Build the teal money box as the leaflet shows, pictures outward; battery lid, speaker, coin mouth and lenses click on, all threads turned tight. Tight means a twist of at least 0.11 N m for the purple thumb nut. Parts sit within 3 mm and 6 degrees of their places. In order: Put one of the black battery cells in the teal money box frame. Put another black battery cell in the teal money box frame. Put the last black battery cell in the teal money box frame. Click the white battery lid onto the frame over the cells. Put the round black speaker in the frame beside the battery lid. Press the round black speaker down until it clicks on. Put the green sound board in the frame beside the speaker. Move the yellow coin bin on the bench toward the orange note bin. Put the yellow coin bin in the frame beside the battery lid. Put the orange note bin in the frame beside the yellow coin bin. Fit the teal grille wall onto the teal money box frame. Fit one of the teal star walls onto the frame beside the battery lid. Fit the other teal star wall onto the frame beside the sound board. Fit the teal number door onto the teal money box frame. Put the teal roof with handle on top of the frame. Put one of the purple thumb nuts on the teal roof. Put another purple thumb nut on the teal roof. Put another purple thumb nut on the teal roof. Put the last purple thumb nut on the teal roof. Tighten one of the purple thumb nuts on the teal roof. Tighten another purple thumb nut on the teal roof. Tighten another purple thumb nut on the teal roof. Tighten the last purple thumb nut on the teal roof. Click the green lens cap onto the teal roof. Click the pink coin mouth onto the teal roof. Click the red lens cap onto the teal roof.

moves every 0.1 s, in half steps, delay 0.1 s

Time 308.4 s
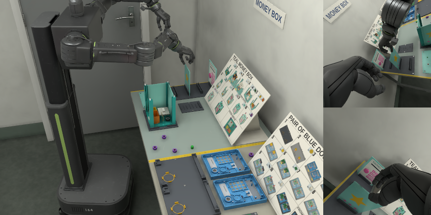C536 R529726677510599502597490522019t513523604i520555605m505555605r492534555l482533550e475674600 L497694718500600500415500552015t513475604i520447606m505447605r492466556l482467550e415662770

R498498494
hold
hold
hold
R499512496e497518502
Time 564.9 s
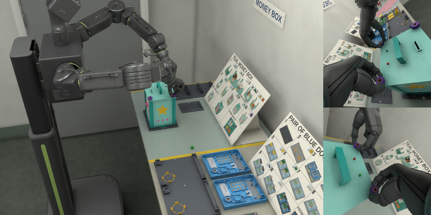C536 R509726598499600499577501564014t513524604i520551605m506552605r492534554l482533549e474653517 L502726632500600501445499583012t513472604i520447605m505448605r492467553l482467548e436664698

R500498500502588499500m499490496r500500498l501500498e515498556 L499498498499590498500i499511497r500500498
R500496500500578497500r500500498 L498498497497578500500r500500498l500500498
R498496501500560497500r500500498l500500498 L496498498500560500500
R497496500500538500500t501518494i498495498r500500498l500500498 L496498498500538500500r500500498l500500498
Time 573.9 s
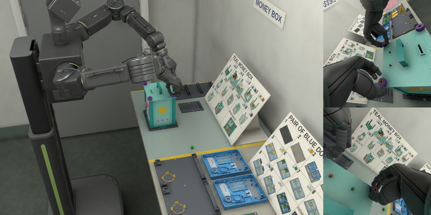C536 R509726598500600500600500509013t513526604i519551605m505553605r492534552l482533546e476653526 L502724632501600501424500565026t514480605i520441606m505441605r492466553l482467548e434653696

Rt500513496r500500498 L500512500498474501500t499494500i500506500l500500502e505498494
Rr500500498l500500498 L499504498500492500500t499495500i500506500m500506500r500500501e505502497
Rr500500498l500500498 L499502498500508500500t500495500i500501500m500506500e503506500
L497500500500532500500t500500499m500506500
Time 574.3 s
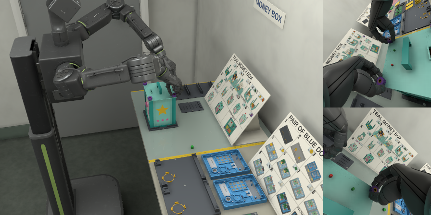C536 R509726598500600500600500509013t513526604i519550605m505552605r492534549l482534544e476653526 L502726632501600500418500558015t512475605i520446606m505447606r491466556l482467550e435653695

L497500500500554500500t500496499i499504499m500502499
Rr500501499l500501499 L499500498500568500500t501489496i499509497m500505497r500500498l500500499
L499500498500574500500t501482494i498513496m500507496l501500498
L496500498500576500500t501480493i498513496m500508496r500500497
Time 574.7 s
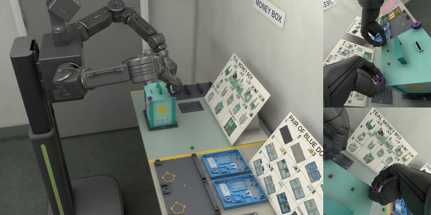C536 R509726598500600500600500509013t513525604i519550605m505552605r492535548l482535543e476653526 L503726632500600501442499581013t514473604i521446606m505449605r491466554l482467549e435661697

L496498498499578498500l501500498
Rt500516495i499494498r499501499 L495498496499578498500r500500498l501500498
Rt501518494i499493498m499492496 L494498495500576500500t497482493i498514495r500500498e533536467
Rt501520493m499491496 L494498495500562500500m500506497r500500498l500500498
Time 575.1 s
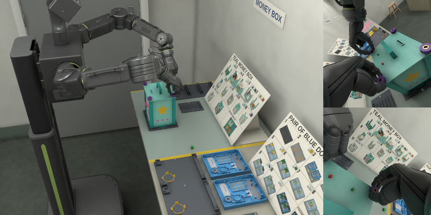C536 R509726598500600500600500509013t513525604i519549605m505551605r491536547l482535543e476652526 L503726632501600500482500598011t517472604i520445606m505450604r492466552l483467547e439670695

L494498495500544500500
L495498496500526500500t494482493m500505498r500500498l500500498
L493498497
Lt492482493m501503498r500499498l500499498
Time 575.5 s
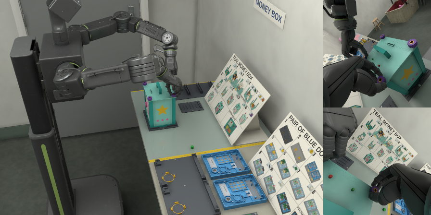C536 R509726598500600500600500509012t513525604i519549605m504551605r491536547l482535543e476652526 L503726632501600499501501600011t518472604i521446606m504452604r492467550l482467545e442672692

hold
hold
Rt500510497i500497499m500496499 L495500496503498500500t495491497i499507498m501502499
Rt500501500i500501500m500499500 L495498496503494500500t501500500i500501500m500501500r500501501l500501501
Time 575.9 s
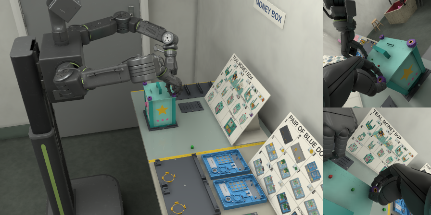C536 R509726598500600500600500509012t513525605i519549605m504551605r491536547l482535543e476652526 L503726632501600500501500600011t517472604i521446606m504451604r492466549l482466544e442672692

Rt500499500m500501500 L493488497503480500500t501501500i500499500m500499500
Rt500499500i500502500m500502500 L492478499502462499500t500501500i500498500m500498500
Rt500499500i500502500m500503500 L492478499502436499500t499501500i500497500m500497500e469458529
Rt499505499i500499500m501499500r500498508l500498507 L494484499500412500500t499502500i500497500m500498500e465442530
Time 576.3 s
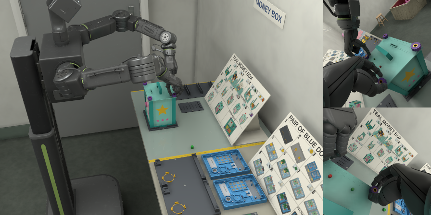C536 R509726598500600500600500509017t513523605i520551605m504553605r491536547l482535543e476653526 L502724632500600501482499598015t518474605i521444606m504449605r492467550l482467545e439669695

Rt500510498i500496499m501496499r500498507l500498506 L497492500499396498500t498506500i500495500m500492500r500500502l501500501
Rt500512497i499495499m501494498r500499503l500499503 L498498497497392500500t497506500i499497499
Rr500500498l501501498 L496508498496408498500t496505500m501494501r500499504l500499503
Rt501512496i499495498m500494497l501501498 L496514498496430498500t496496500i499506500m501503501r500499505l500500505e498458487
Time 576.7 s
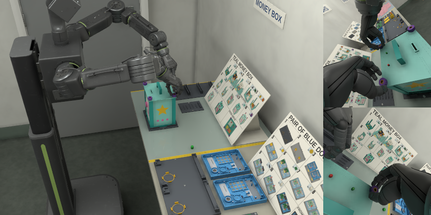C536 R509726598500600500600500509014t513525604i520551605m506553605r491534552l482533547e476653526 L502724632500600501431499572027t515480605i520440605m504441605r492467552l482467546e434656697

Rt501514496i499494498m499493497r500500498l501501498 L497514500497454500500t497494500i500505500m501504500l500500504e505486489
Rr500500498l500500498 L500510500500474500500m501506500r500500502e503502498
L500504500500492500500t500495500i500506500m500506500e505504497
Rr500501498l500500498 L499502498500508500500t500495500i500501500m500505500
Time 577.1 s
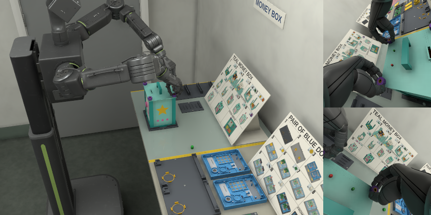C536 R509726598500600500600500509013t513526604i520550605m505552605r491534549l482534545e476653526 L502725632501600500418500557016t512475605i520445605m505446606r492466555l482467550e434654696

L499502498500532500500t500499500m500501500
Rt500514495i499494498r500501498l500501499 L499502498500554500500t501492497i499504498m500504497r500500499l500500499
Rt501516495i499493498m500492497r500501499l500501499 L499500498500568500500t502485494i499508497m500507496r500500497l500500498
Rt500513496i499494498m500493498r500501499 L499500498500574500500t502480493i498510497m500509496l501500498
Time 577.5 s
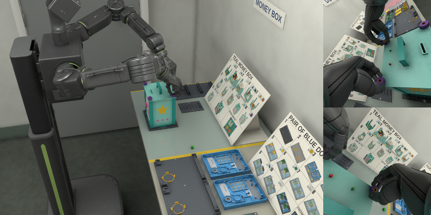C536 R509726598500600500600500509013t513526604i520550605m505552605r492535548l482535543e476653526 L502726632500600501434499575013t514473604i520446605m505448605r492466554l482467549e435659697

Rt500514495m500493497 L498498497500576500500t500482493l501500498
Rt501516495i499494498m500492497 L498498497500578500500t498485495i499508498m500506498r500500498l501499498
Rt501519493i499493497 L497498495499578498500t496483494i499510497m500506497r500500498e529544475
Rt501520493m500492496 L494498495499576498500t497483493r500500498l500500498
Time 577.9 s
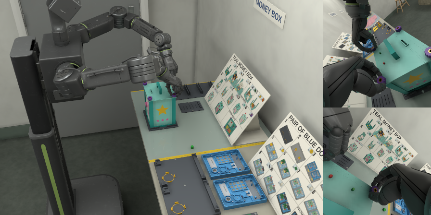C536 R509726598500600500600500509012t513525604i520549605m505552605r492536547l482535543e476653526 L503726632500600501472499596012t515472604i520445605m505451604r492466552l483466547e438669696

L494498495500562500500i499511496r500500498l500500498
L494498495500544500500m500504498r500500498
hold
L492500496500512500500t500484494i498512497m500501500r500499498l500499498
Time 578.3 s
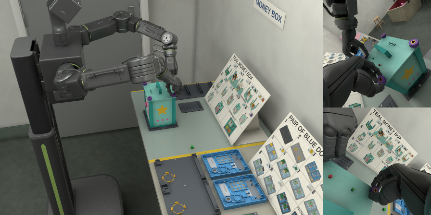C536 R509726598500600500600500509012t513525605i520548604m505551604r492536547l482535543e476653526 L503726632501600500500500600010t512471603i520445605m505453603r492466549l482466545e441672692

hold
L493498497
hold
Li498512496r499499499l500499499
Rt500511497i499497499m500496499 L493500497503498500500t500492497i499506498
Rt499500500i500499500m500499500 L492500496503496500500t500501500i500501500r500500501l500500501
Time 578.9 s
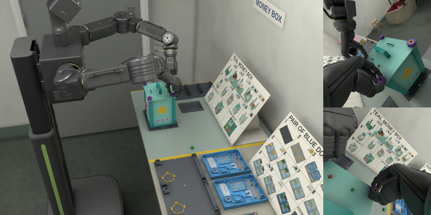C536 R509726598500600500600500509012t513525605i520548604m505551604r492536547l482535543e476653526 L503726632501600499502501600010t512471604i520445606m504453603r492465548l482465543e442672692

Rt500499500i500501500m500501500 L490494497503486500500i500499500m500499500r501501501l500501501
Rt500499500i500502500m500502500 L490482497501472502500t500501500i500498500m500498500
Rt500500499i500503500m500503500 L490478500500450500500t500501500i500497500m500496500
Rt500499499i500504500m500504500 L492482499500422500500t500502500i500497500m500496500e467450530
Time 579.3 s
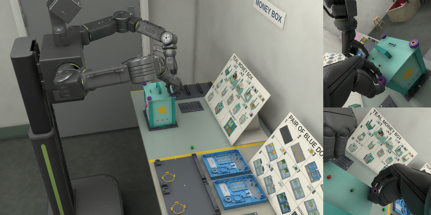C536 R509726598500600500600500509017t513521605i520550604m505552604r492536547l482535543e476653526 L502725632500600500492500600014t512474604i520444606m504451604r492465548l482466544e439670694

Rt499503500i500502501m500497501r500498508l501498507 L494490499502402499500t500506500i500496500m500491500r500500502l501501502e465434527
Rt499501500i500502501m500497501 L496494498500390500500i500498500m501491501r499501503l501502502e472412509
Ri500503501 L497502500497398500500l500501504
Rt500504499i499500500m500499499 L499510498496418498500m501497501
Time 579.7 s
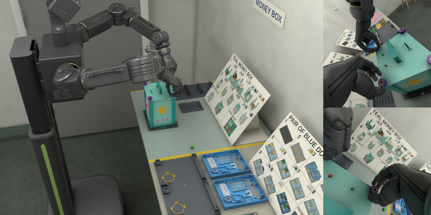C536 R509726598500600500600500509018t513523605i520553605m505553606r492534554l482533549e476653526 L502723632500600502441498580026t512479604i520440606m505442604r492466550l482467545e434657697

Rt501509498i499497499m500497498r500500499l500500499 L499516498496442498500t501495501i500506500m500503501r500500505l500500504e502466486
Rt501509498i499495499r500500497l500500498 L497514500499466498500t501496501
Lt501496500i500506499m500505500
Rt500509498m500495498l501500498 L497502500500500500500t500495500i500507500m500505500
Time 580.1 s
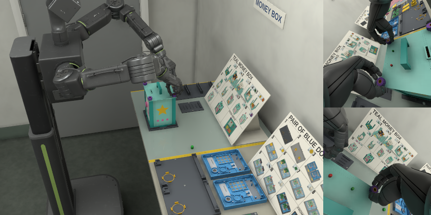C536 R509726598500600500600500509015t513525604i519552605m505553605r492534553l482533548e476653526 L502725632501600500418500558020t513477605i520445606m505444605r492467555l482467550e434653695

Rt500511497i500496499m500494498r500500498l501501498 L499500498500520500500t500495500i500502500m500505500
Rt500513496i500495498r500500498 L499500498500544500500i500501500m501500500
Rr500500498l500500498 L497500500500562500500t500497499i499504499m500502499
Rt500513496m500493497r500500498l500500498 L497500500500572500500t501490496i499509497m500505497r500500498l500500499
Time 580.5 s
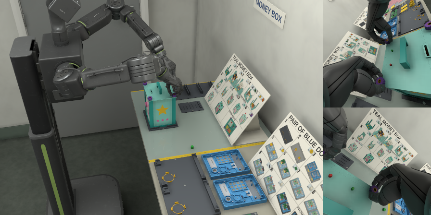C536 R509726598500600500600500509014t513525604i520551605m505552605r492534551l483534546e476653526 L502726632500600501427500568015t513474605i520446606m505446606r492466556l482467550e435657697

Rr500500498 L499500498500576500500t501483493i498512496m499509496l501500498
Rr500501498l500500498 L499500498500576500500t501482493i498513496m500510496r500500497
L498498497499578498500t499485495i498511497m500507498l501500498
L498498497499578498500t497485495r500500498l500500498e531540471
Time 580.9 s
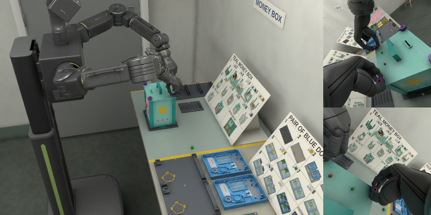C536 R509726598500600500600500509013t513525604i520551604m506552605r492534549l482534544e476653526 L502726632500600501461499592012t517473604i520447606m505448604r492466553l483467548e437668697

L496498498499568498500t495484495r500500498l500500498
Rr500501499l500501500 L496498498500552500500t494483494r500500498l500500498
L496498498500534500500t494482493i498511496m500506497r500500498
L496498498t493482493r500500498l500499498
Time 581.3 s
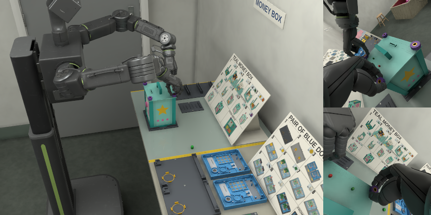C536 R509726598500600500600500509013t513525604i520551604m506552605r492535548l482534543e476653526 L502726632500600500497500600012t518473604i520448606m504449605r492467551l482467546e441671693

Rt501515495i499495499m499492497r499501499l500501499 Lr500500498
Rt500513496i499496499m499493498 Lt492482493r500499498
hold
hold
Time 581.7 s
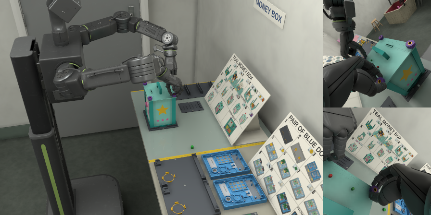C536 R509726598500600500600500509013t513525604i520551605m505552605r491536547l482535542e476653526 L502726632500600500502500600011t517473604i520448606m504449605r492466548l482466544e442672692

R497500500500498500500t500507498i500498499m500497498 L496498498t495491497i500506498m501503499
R497498500500492500500t501500500i501500500m500500499 Lt501500500i500501500m500501500r500501500
R499488498500480500500t500499500i500501500m500501500 Lt500501500i500499500m500499500
R498478497501462502500t500498500i500502500m500502500 Lt500501500i499498500m500498500
R498478497501428502500t500498500i499503500m500502500e485494447 Lt499502500i499497500m500497500
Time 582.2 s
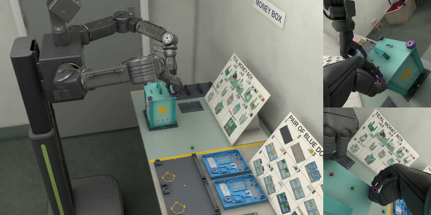C536 R510725598500600499598500519017t513523604i520552605m505554605r491536547l482535542e476652524 L502726632500600500502500600015t518475605i520446606m504448605r492467549l482466544e442672692

R496486498500396500500t500498500i500503500m500503500e481498435 Lt494499500i500505499m502499500r499500507l500501506
R496494498500380500500t500496500i500506500m500505500r500499504l500499501e483504441 Lt495499500i500507500
R499498498502380499500r500499503l500498504 L497500500t496499500m501499501
R502502499504396499500t499497500i500504501r500498506l501497504 Lt498496499i500501499m500501500r500499502
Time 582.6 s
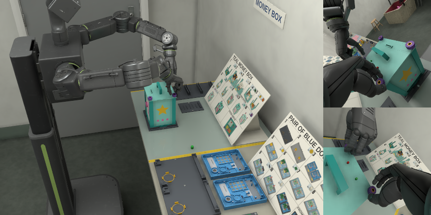C536 R509723598499600498569502572025t513520604i520557605m505558605r491535549l481534544e473652514 L502726632501600500502500600015t515476605i520450606m506446605r491467555l482467550e442671692

R501512502506416498500r500500503l501499505 Lt499489497i499503498m500504499r500499499l500500499
R501516502504442499500t499506500i500497500m500496500r500499505l501500505 Lt500483495i499505497m500507497r500500497l501500498
R498514501502464499500t500505500i500495500 Lt501485495
R497508500502486499500t500505500i500494500m500496500 Li499507498r500500498l501499498
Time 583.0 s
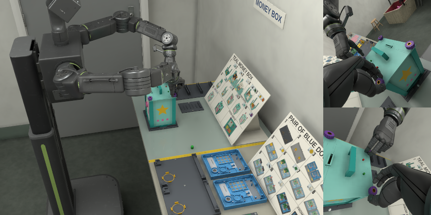C536 R509725598500600500536500593021t512523604i520557605m505556605r491534555l482533550e473658511 L502726632500600500502500600012t515473604i520450605m506447605r491466553l482467548e441671692

R497502500502502499500t500499500i500496500m500495500 Lr500500498l501500498
R497500500500524500500t500499500i500495500e498476511 Lt500487496r500500498
R497500500500550500500i500495500m500495500 Lr500500498l500500498
R497500500500570500500i500495500m501500500
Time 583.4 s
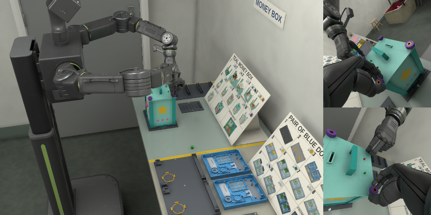C536 R509726598500600500545500589017t512522605i520551606m505552605r491534555l482533550e473656512 L502726632500600500502500600012t515473604i520450605m506447605r492467551l483467546e441672692

R497498500500582500500t500503499i500498499m500499499 Lr500500498l500500498
R497498500500586500500t501511498i499496498m500495498r500500499l500500498
R500498500502588499500t502517495i498493497m499491496r500500497 Lr500499498l500499498
R500498500502590499500t502518494i498491497m500489496l501500498e515500546
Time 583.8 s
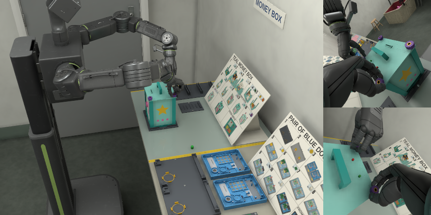C536 R509726598499600499581501559013t513525604i520550605m505553605r491534554l482533549e474652517 L502726632501600500502500600012t515473604i520450605m506447605r492466549l482467544e441672692

R500498500500590497500t502517494i498490496l501500498
R499498498500578497500i498491497r500500498
R499498498500560497500m499489495r500500498l500500498 Lt501487496r500499499l500499499
R498498497500538500500r500500498l500500498
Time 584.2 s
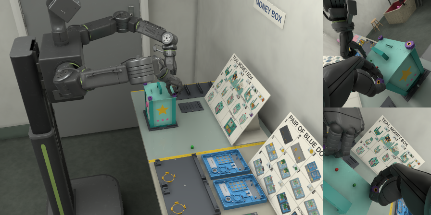C536 R509726599500600500599500517012t512526604i520549605m506553605r491534552l482533547e476652525 L502726632501600500502500600012t515473604i520450605m506446605r492465548l482466543e441672692

Rt501511497i499495499m499492497r500500498
Rt501512496i499495498m499491496r500500498l500501498
Rt502514496i499493498m499490496r500501498
Rt502516495i499492497m499489495r500501498l500501498
